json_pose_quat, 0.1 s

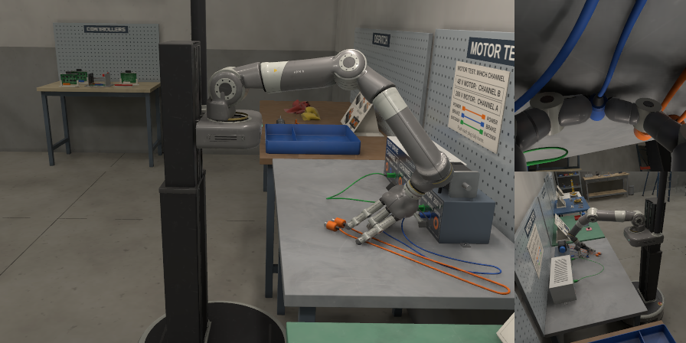R 535 -173 9, -45 36 -82, -73 -68 10, 10, tips 0 -20 158, 30 120 161, 0 14 160, -30 104 173. Base. Camera 207 -1587 625, -3 95 -30, 100 4 1
{"arm": {"position": [0.535, -0.173, 0.009], "rotation": [0.076, -0.867, 0.395, 0.294], "gripper": 0.010, "thumb": [0.000, -0.020, 0.158], "index": [0.030, 0.120, 0.161], "middle": [0.000, 0.014, 0.160], "ring": [-0.030, 0.104, 0.173]}, "base": [0.000, 0.000, 0.000]}

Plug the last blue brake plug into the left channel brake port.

{"arm": {"position": [0.536, -0.172, 0.008], "rotation": [0.085, -0.868, 0.393, 0.293], "gripper": 0.000, "thumb": [0.000, 0.001, 0.144], "index": [0.030, 0.128, 0.154], "middle": [0.000, -0.017, 0.137], "ring": [-0.030, 0.112, 0.168]}}
